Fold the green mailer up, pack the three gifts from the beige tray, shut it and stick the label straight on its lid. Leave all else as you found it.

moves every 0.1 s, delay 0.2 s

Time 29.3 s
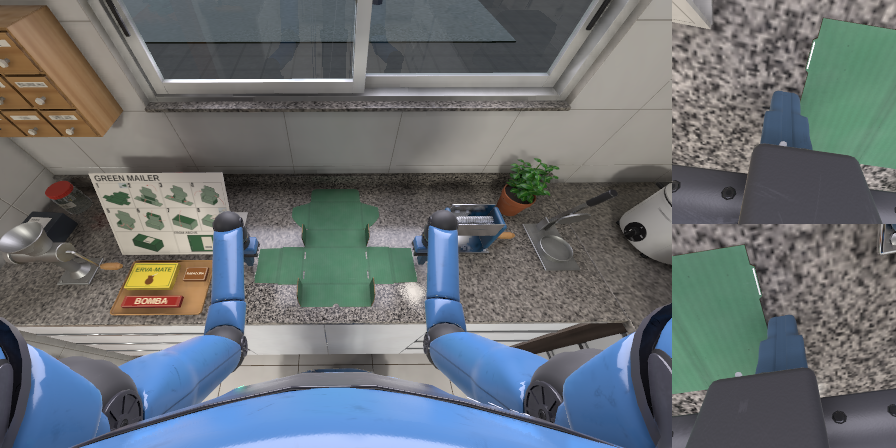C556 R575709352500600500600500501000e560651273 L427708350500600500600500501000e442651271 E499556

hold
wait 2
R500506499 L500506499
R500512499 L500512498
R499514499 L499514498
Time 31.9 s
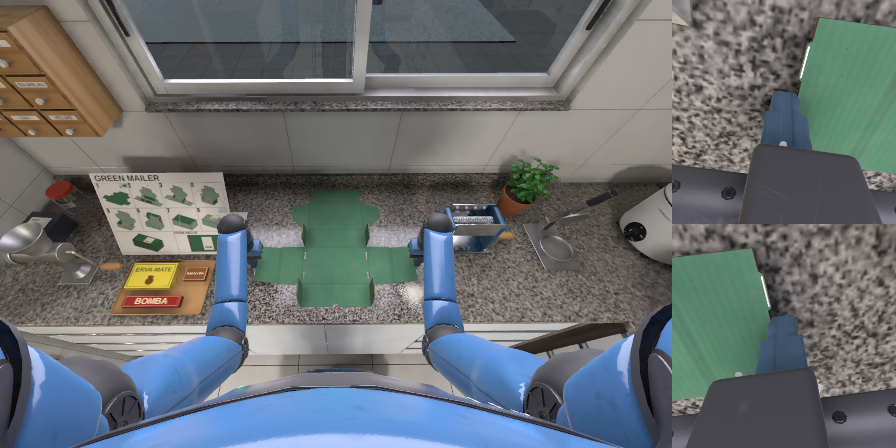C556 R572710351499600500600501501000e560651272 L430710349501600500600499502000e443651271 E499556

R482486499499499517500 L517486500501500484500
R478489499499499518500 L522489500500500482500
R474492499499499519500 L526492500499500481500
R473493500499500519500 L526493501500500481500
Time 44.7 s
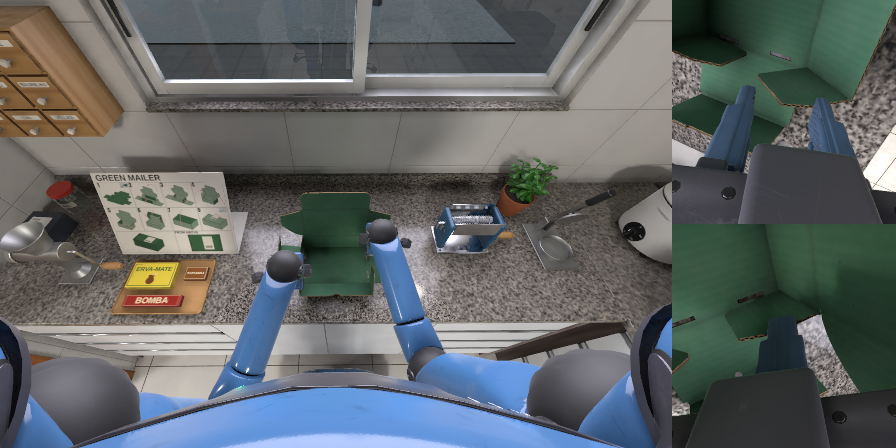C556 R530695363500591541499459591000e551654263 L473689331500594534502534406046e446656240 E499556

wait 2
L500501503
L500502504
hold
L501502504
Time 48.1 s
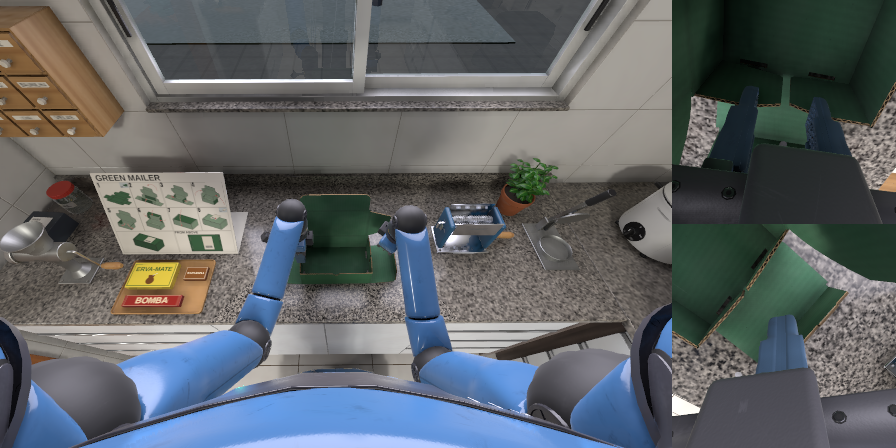C556 R540683354493596527560482578000e553654264 L472696352500600501503501400041e455650275 E499556

R512503499490524510540
R510504501488524510540
R508505503487523509535
R507506504486522509500
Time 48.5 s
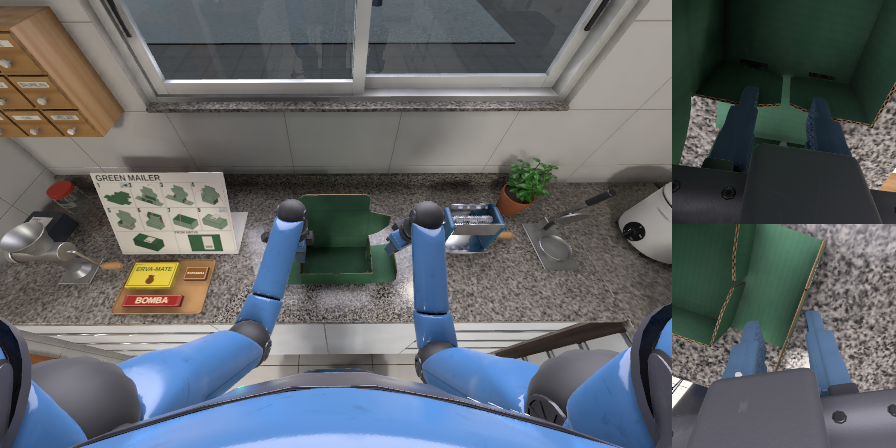C556 R547683351485598516588506546042e555653266 L472696352500600502503502400041e455650275 E499556

R505507505486522509500
R504507506486520508500
R503505505491512504500
hold
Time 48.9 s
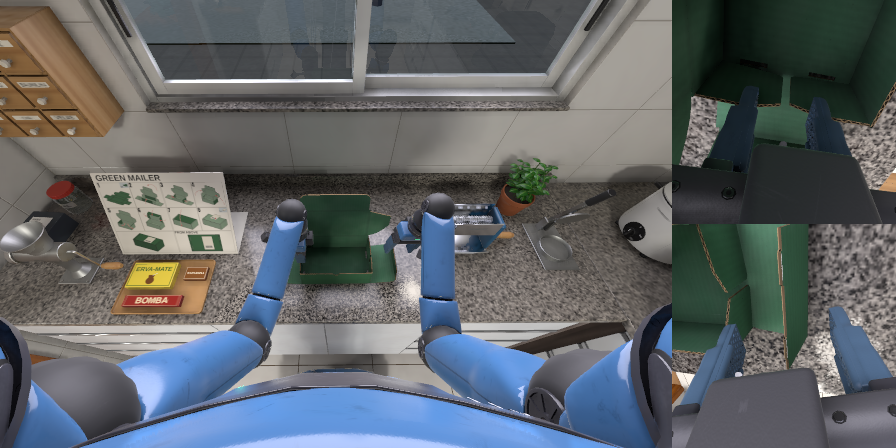C556 R550686351475597503596525510070e557651273 L472696352500600502503502400041e455650275 E499556

hold
R499501502
R499503502
R496513503500500501500
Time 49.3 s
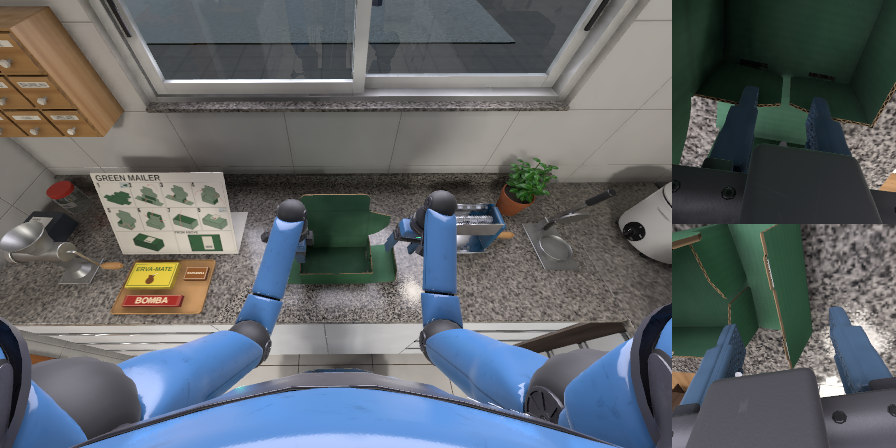C556 R551686352473596500596527502070e558650276 L472696352500600502503502400041e455650275 E499556

R493524504
R492529503499500501500
R492529503
R492528503500500501500
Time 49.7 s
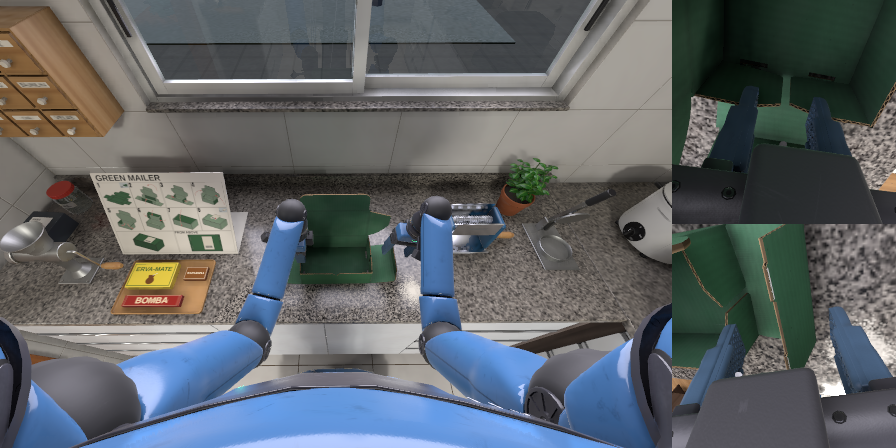C556 R549691352472596500596528502070e558651275 L472696352500600502503502400041e455650275 E499556

R492528502
R492528502500500501500
R493526503500500503500
R493513503500500509500
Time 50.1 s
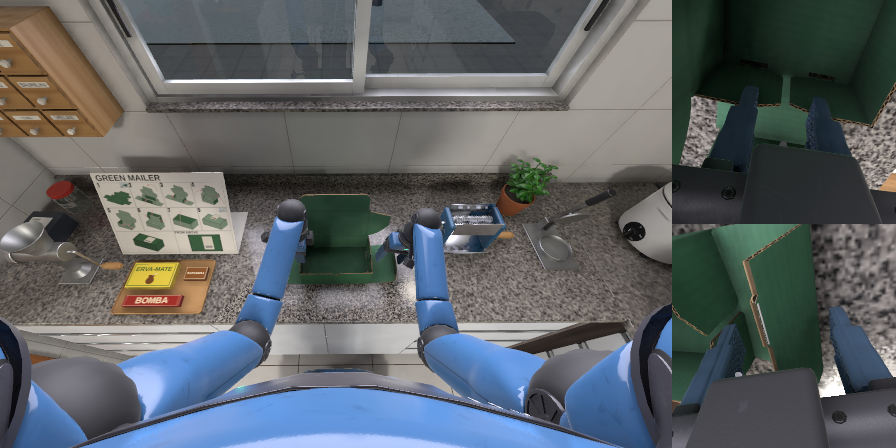C556 R545705352470596499595530502070e557651274 L472696352500600502503502400041e455650275 E499556

R493497503500500515510
R492484503500500517500
R490475502499500518524
R487471502499500518500
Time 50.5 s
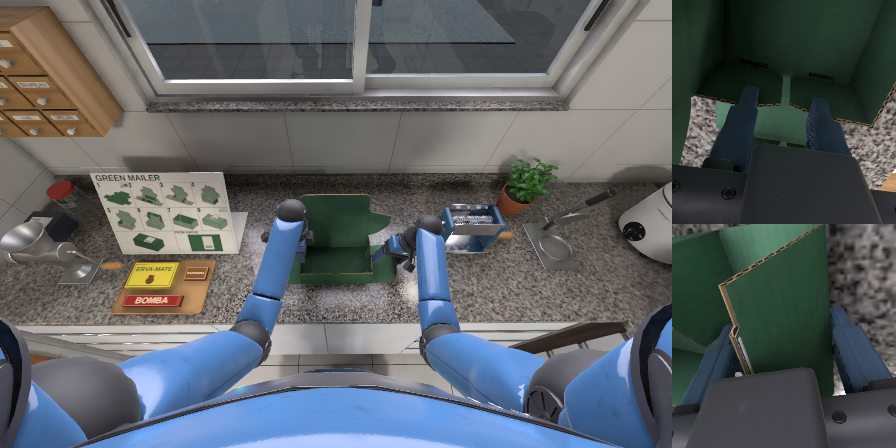C556 R542708352455589499589545502071e558651274 L472696352500600502503502400041e455650275 E499556

R484471502499500517500
R483479502499500511500
R483487502
R481491502
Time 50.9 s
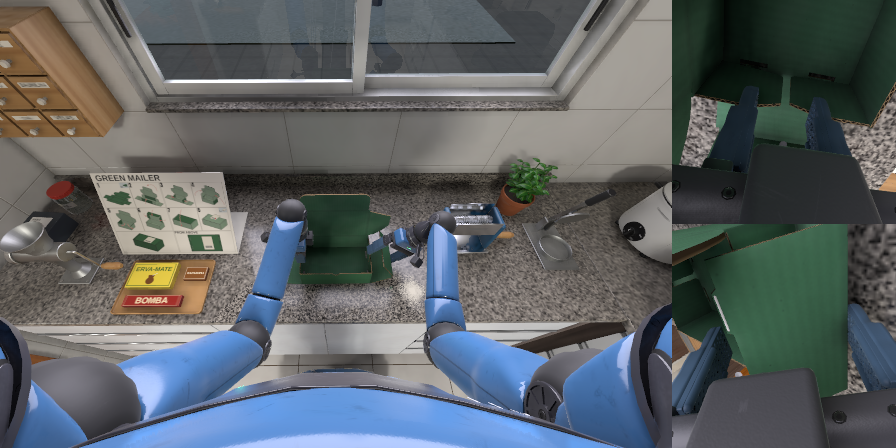C556 R536695352434575499575566502094e560651275 L472696352500600502503502400041e454650275 E499556

R480491502
R479493502
R480497503500499500472
R489504503
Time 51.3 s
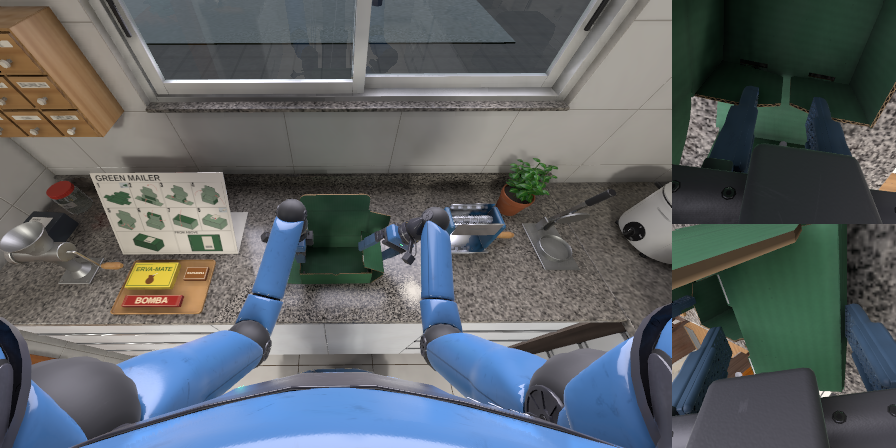C556 R528690351433575499575567502094e559651274 L472696352500600502503502400041e454650275 E499556

R499509503500500501500
hold
hold
hold
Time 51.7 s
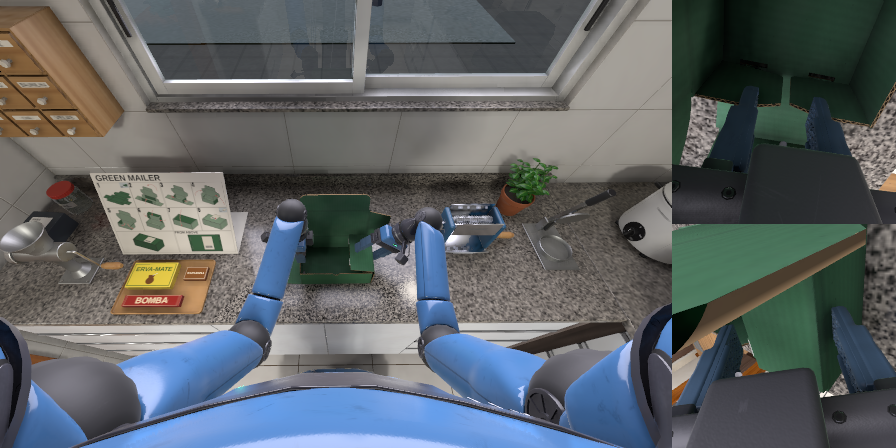C556 R525691351433575499574567502067e557651274 L472696352500600502503502400041e455650275 E499556

R499502503499500500494
hold
hold
hold
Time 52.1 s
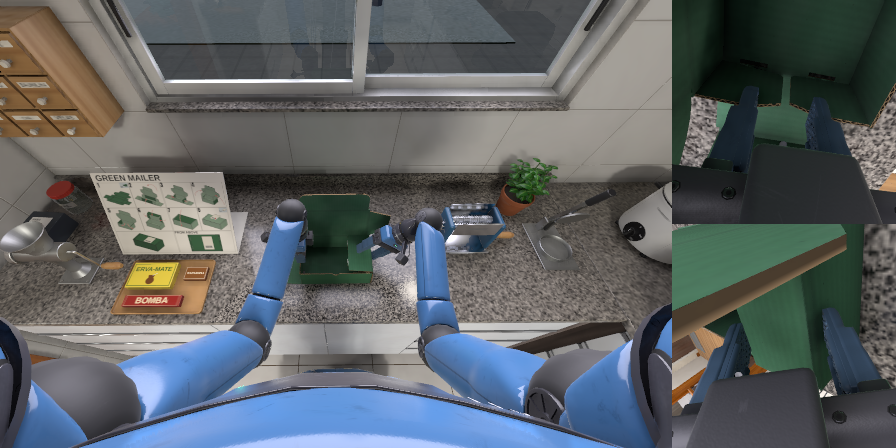C556 R525691351433574498574567502060e557651274 L472696352500600502503502400041e454650275 E499556

R500505503500500496488
R502512503500500489500
R501516503500500484491
R501516502500500482500
R500515502500500482492
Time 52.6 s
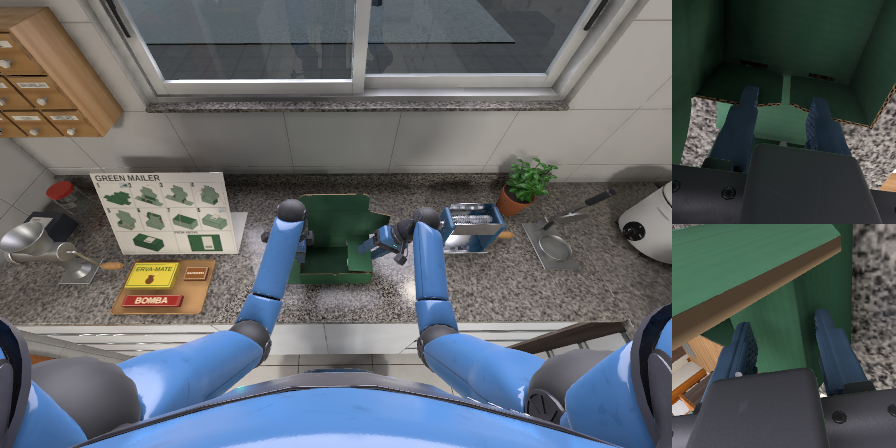C556 R525693352440580499580560502048e556651274 L472696352500600502503502400041e454650275 E499556

R501514503500500482500
R501514503500499482494
R502512503500499482500
R501511504502500485492
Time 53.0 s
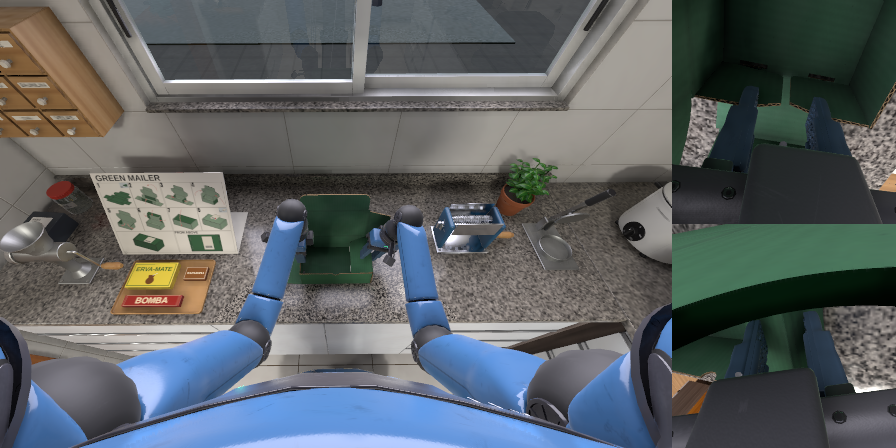C556 R527698352461592500592539502032e553651273 L472696352500600502503502400041e454650275 E499556

R502510505506501490500
R501510507509501494500
R502511508510501495500
R503512509510501495495
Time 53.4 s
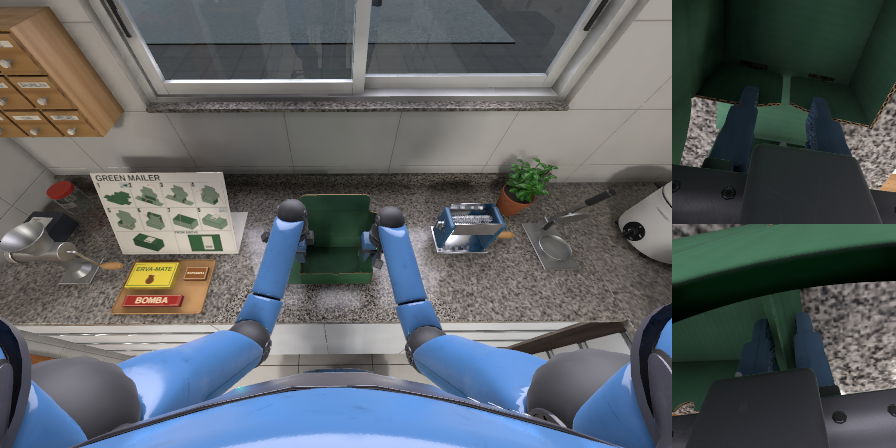C556 R528702352486599504599514503020e550652272 L472696352500600502503502400041e454650275 E499556

R503512510510501494500
R503513511511501493500
R503513511511500493500
R503512510511500494500
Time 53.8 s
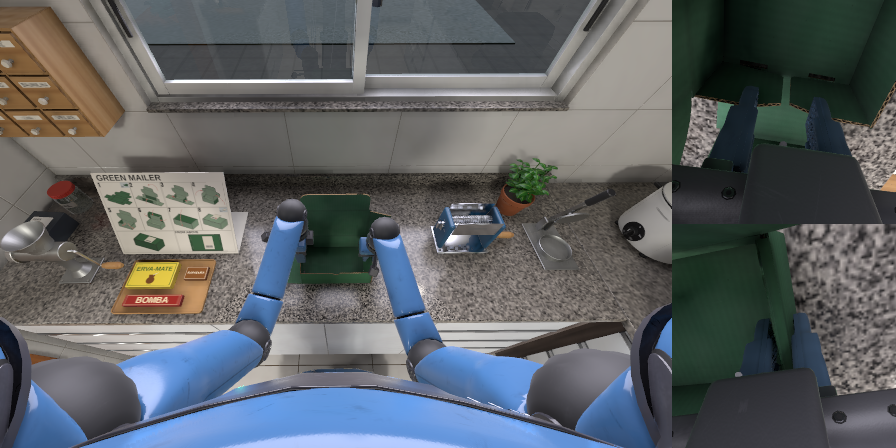C556 R529704354492598517600507503017e551653267 L473696353501600502502502400041e455650276 E499556

R504511509511500494500
R505510508510500493500
R505511508510500493500
R504513507508500495500
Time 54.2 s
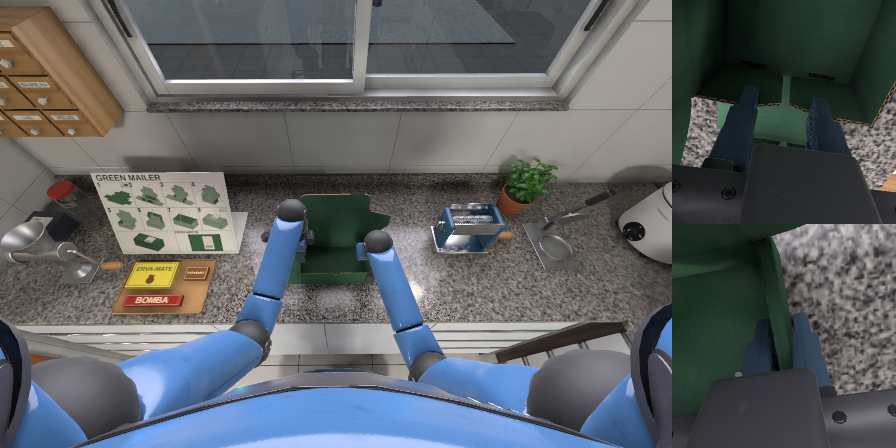C556 R530707357502593536600497503016e551655260 L473696353500600502502502400041e455650276 E499556

R503517506
R503520504
R502520503500500498500
R502521503
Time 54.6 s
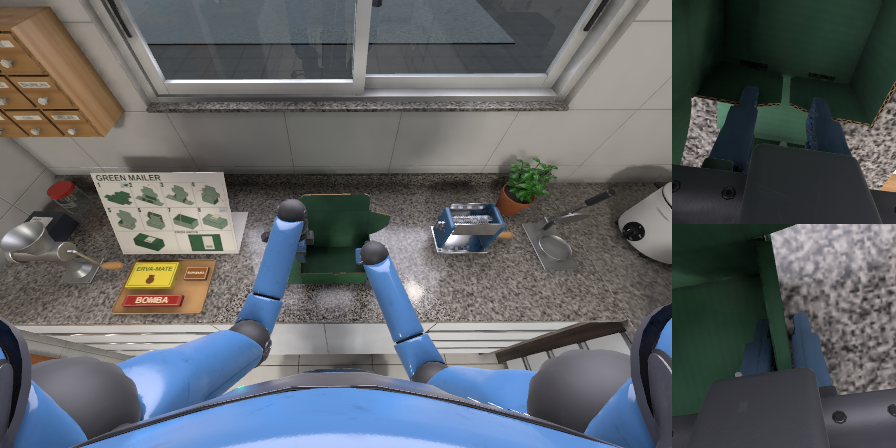C556 R530709358506589546600491503017e552655257 L473696353500600502502502400041e455650276 E499556

R502522503
R502523503
R502523503
R502524503
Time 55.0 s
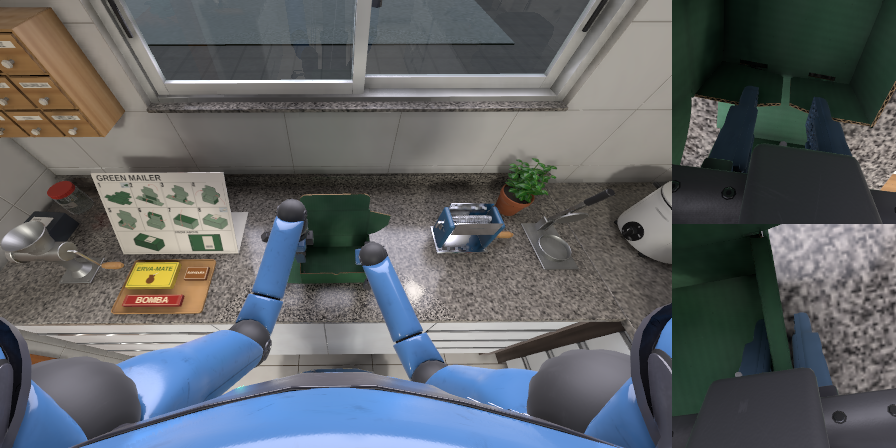C556 R530711359507588546600491502018e552655258 L472696353500600502502502400041e455650277 E499556

hold
hold
hold
hold
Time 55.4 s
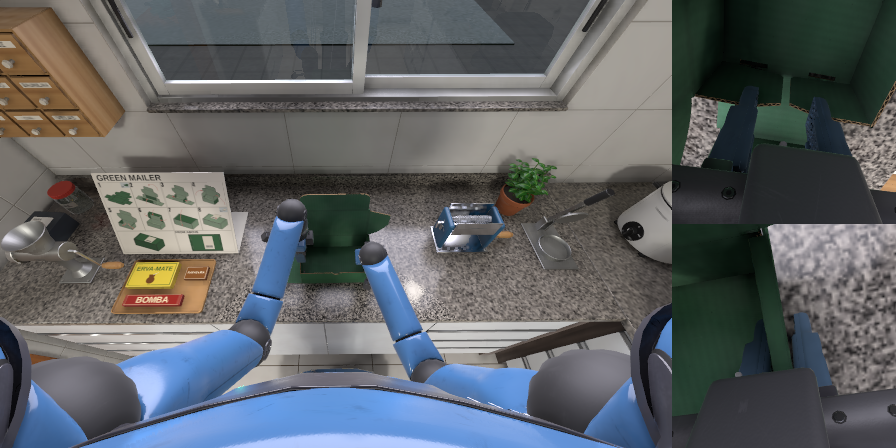C556 R530711359507589545600491502017e552655259 L472696353500600502502502400041e455650277 E499556

hold
R501517504
R500513504 L499509500498499500529
R499512504 L496490497504493499500
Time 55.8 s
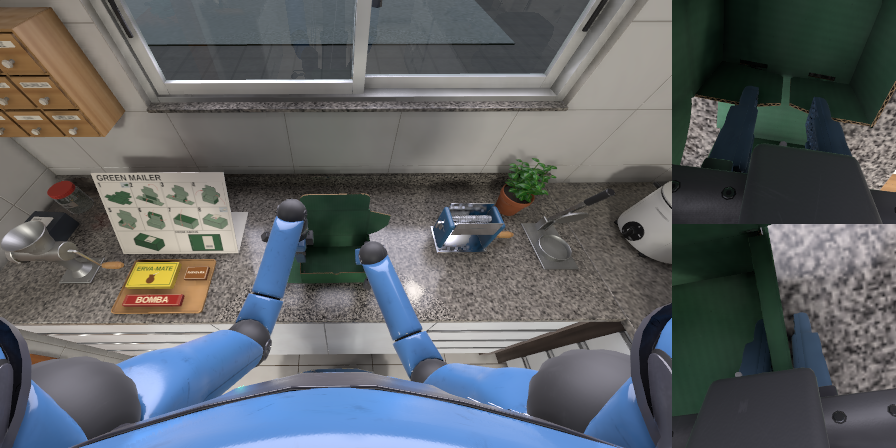C556 R530711359507589544600491502017e551655259 L472696353500600502502502400041e455650277 E499556

L493470494509486498500
L489469496508479497500
L485483498503474495500
L483494500499473493500
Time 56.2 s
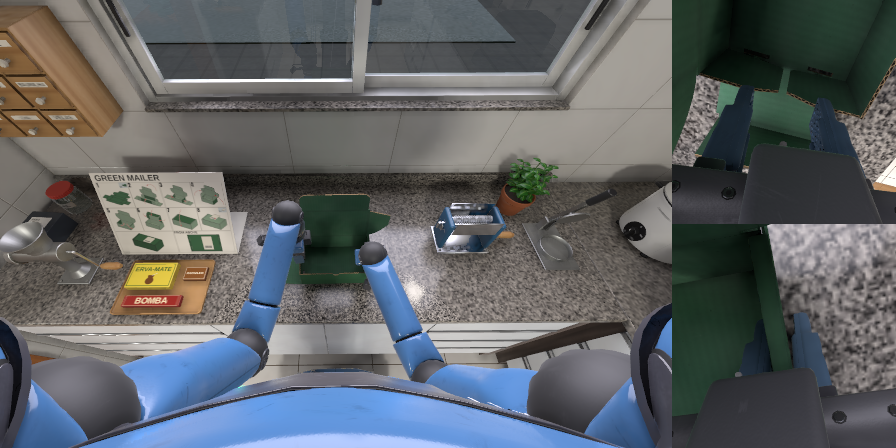C556 R530711357507590544600491503017e551655256 L471689350501600509513509401055e453652270 E499556

L483498502498474492500
L482499502498474492500
L483499501497473493500
L484500501496473493500
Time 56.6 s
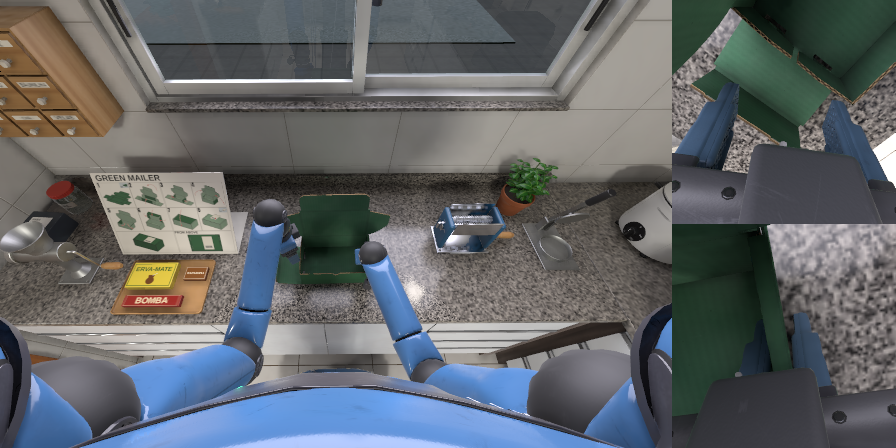C556 R530711358507590544600491503017e551655257 L464684349506599513552508415070e450652267 E499556

L485501502496474493500
L487502503494475493500
L488504504493475492500
L490506505491475492500
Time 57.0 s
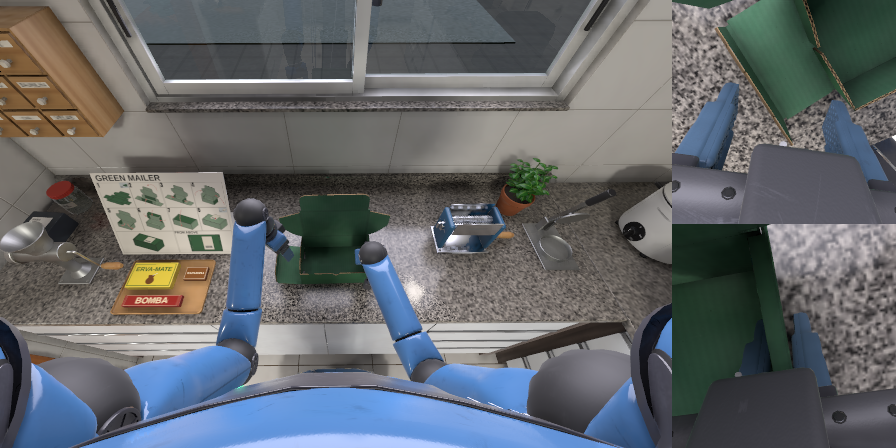C556 R530711358507590544600491503017e551655257 L457683348512598512582497443070e448653267 E499556

L492507506490476492500
L493507507489476492500
L495507506489478492500
L497504505493487495500
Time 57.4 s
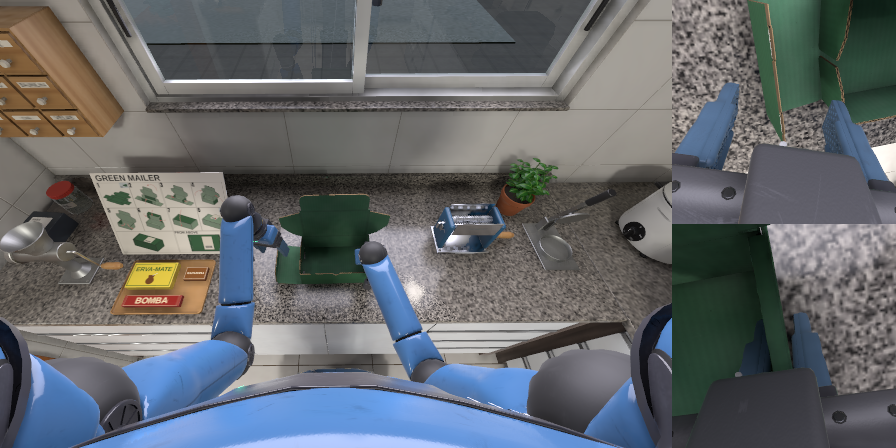C556 R530711358507590544600491503017e551655257 L453685349521598506596480480070e445652271 E499556

hold
hold
hold
L503513502500500500500
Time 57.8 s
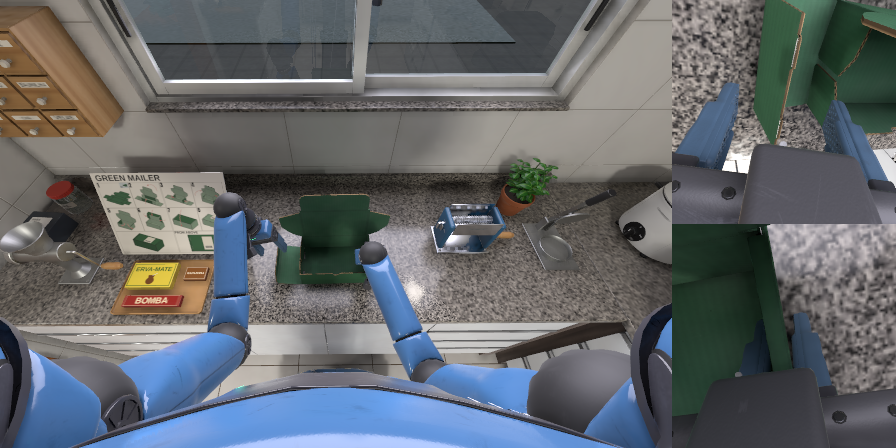C556 R530711358507590544600491503017e551655257 L451686350528596501596472503070e444650274 E499556

L507525502500500499500
L508529502
L507528503500499499500
L507527503500499499500
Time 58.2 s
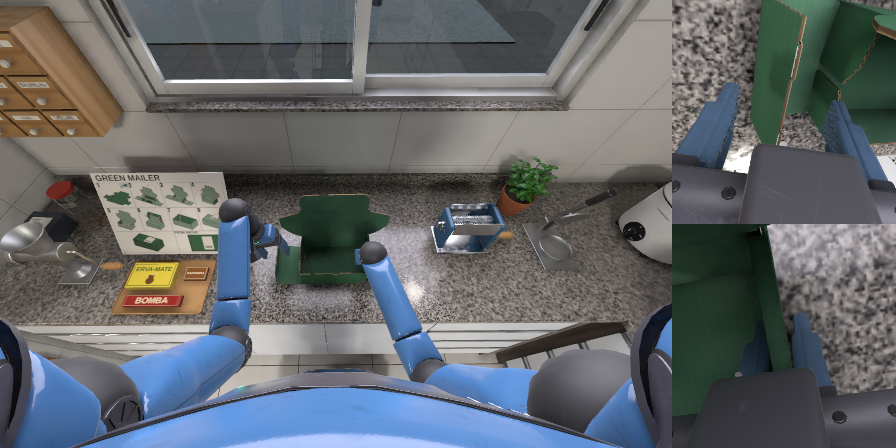C556 R530711358507590544600491503017e551655257 L453693350529596501596471503070e444651272 E499556

L508527502500500499500
L508527502500500499500
L507525502500499497500
L507513502500499491500
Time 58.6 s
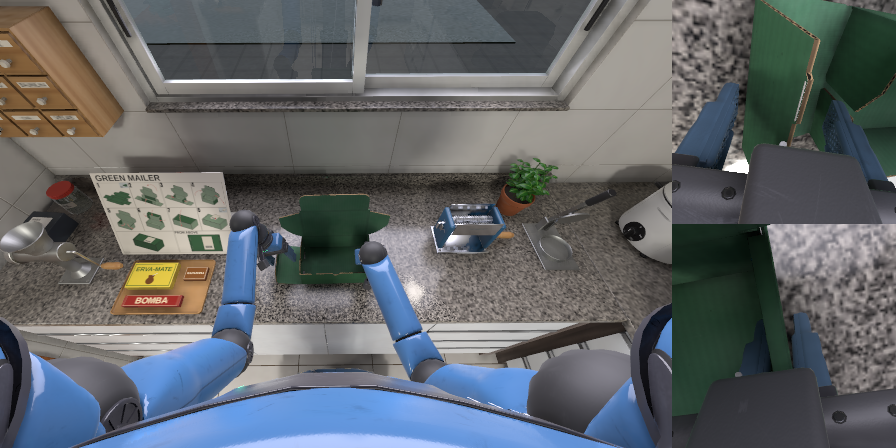C556 R530711358507590544600491503017e551655257 L457705350530595501595470503070e445651271 E499556

L507498503501500485510
L508485503501500483500
L510477503500500482523
L513472503500500481500
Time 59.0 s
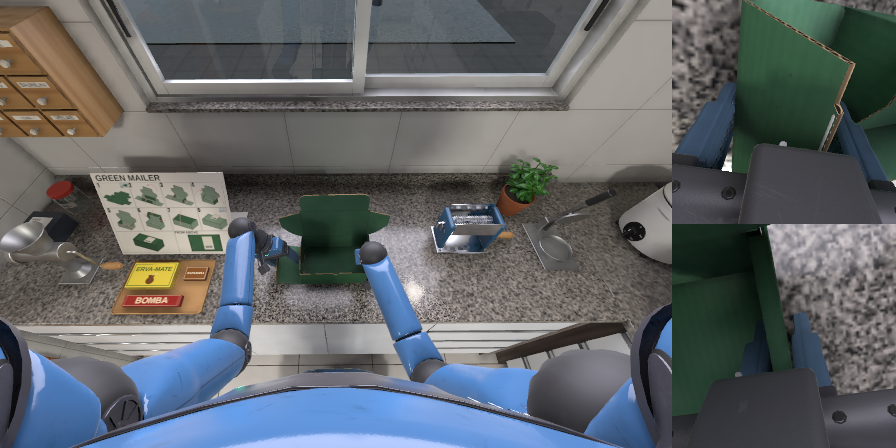C556 R530711358507590544600491503017e551655257 L460707350545589502589455504071e444652271 E499556

L515472503501500483500
L515479504500500490500
L515486503
L517489503500500499500
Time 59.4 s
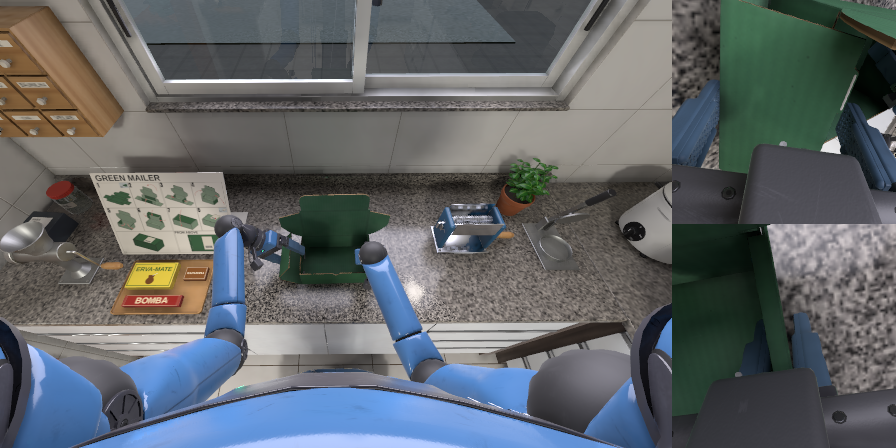C556 R530711358507590544600491503017e551655257 L465696350565576503576435503094e442651271 E499556

L519492503
L521494504
L520496504500500499472
L510503503
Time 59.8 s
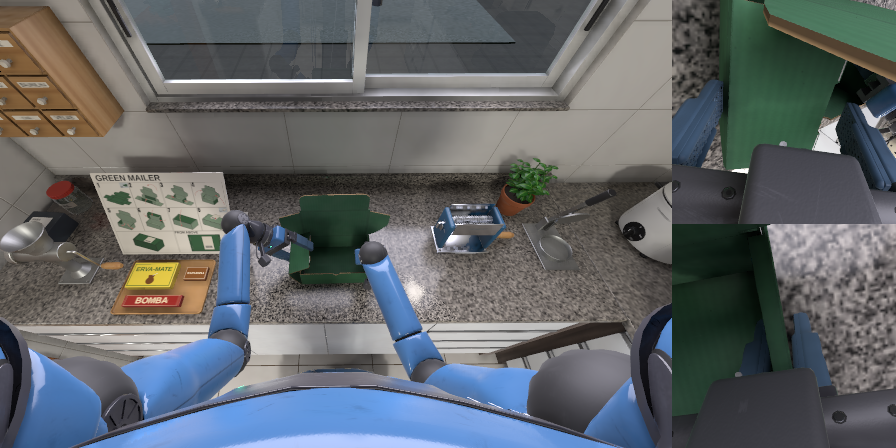C556 R530711358507590544600491503017e551655257 L474690351567575503574433503094e444652271 E499556

L500509502
L498508502
hold
hold
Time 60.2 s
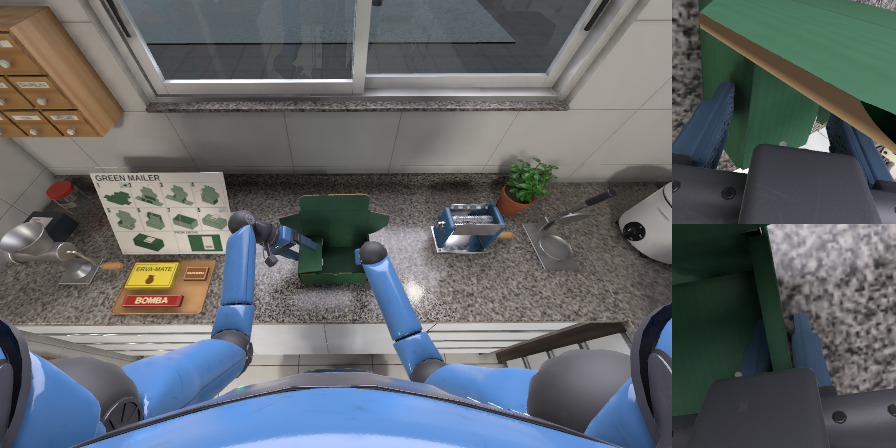C556 R530711358507590544600491503017e551655257 L477691351567574503574433503070e445652270 E499556

L501501503499500500494
hold
L501502503500500501487
L500508503500500507500
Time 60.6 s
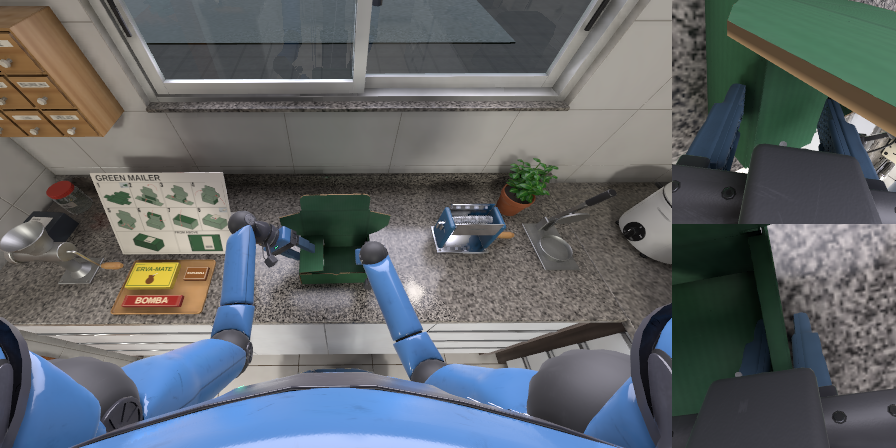C556 R530711358506590544600491503017e552655257 L477692351567575503575433504061e445652271 E499556

R500512503 L501513503500501513491
L500515503499500516500
L502515503499500517491
L500516503499500517500
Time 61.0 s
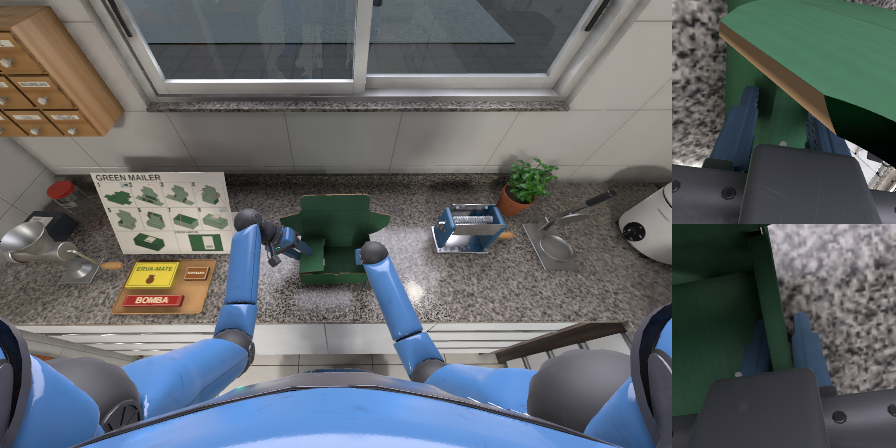C556 R531711358507590544600491503017e552655257 L476695351554584502584446503040e447652271 E499556

L501516502499500517493
L500515502499500517500
L501515503500500516492
L500513504504499512493
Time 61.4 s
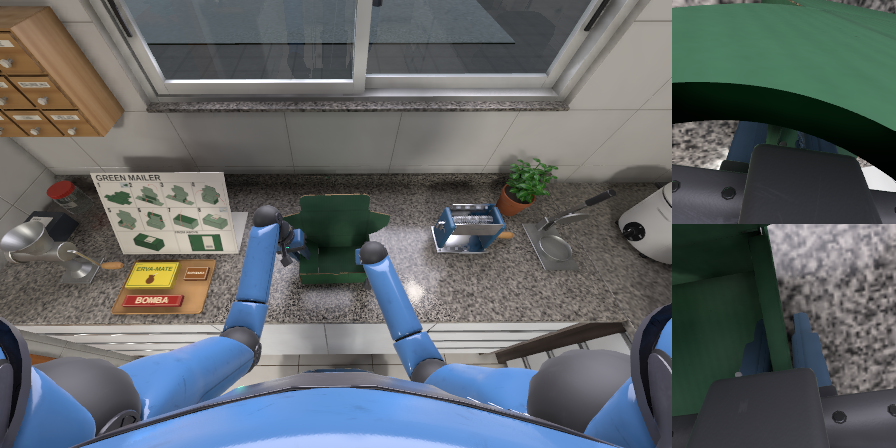C556 R530711358507590544600491503017e552655258 L474699351529596501596471504026e450651272 E499556

L501512506508498507500
L500513507509498506500
L499513508510499505495
L498513509510499506500
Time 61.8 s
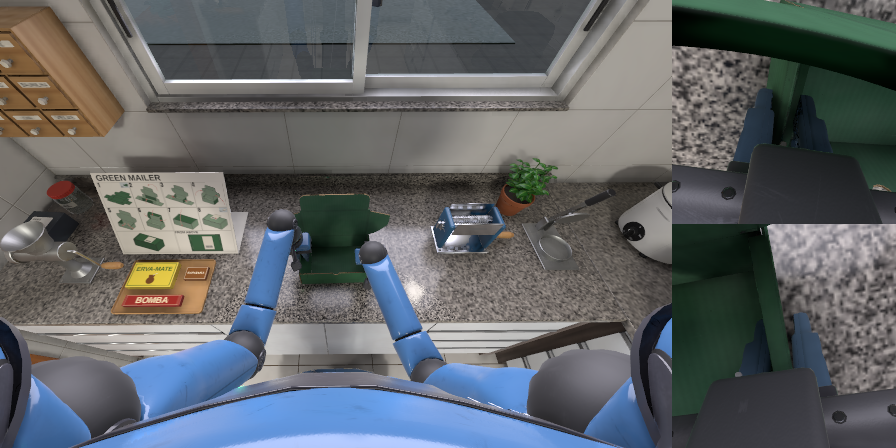C556 R530711358507590544600491503017e551655258 L473702352513599507599486504020e452652271 E499556

L497513509510499507500
L497513510511499507500
L497514511511499507500
L497514511510500507500
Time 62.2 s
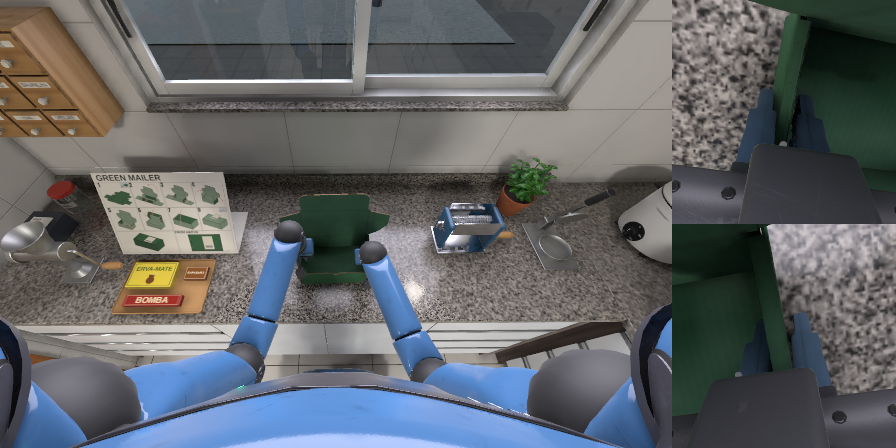C556 R530711359507590544600491503017e551655258 L472704354502597523600497504017e452653265 E499556

L497513510510501506500
L496512509510500506500
L496512508510500507500
L497515506506500505500
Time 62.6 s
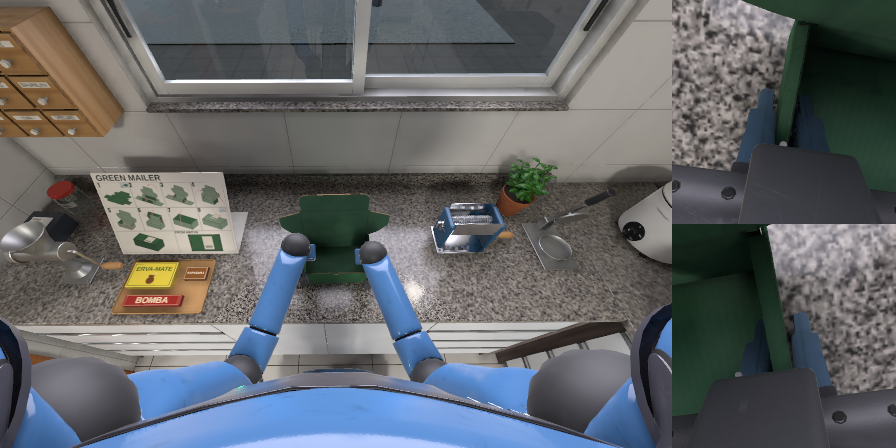C556 R530711358507590544600491503017e551655258 L472707356494592538600505503017e452654259 E499556

L498519505
L498521503
L498521502
L498522502
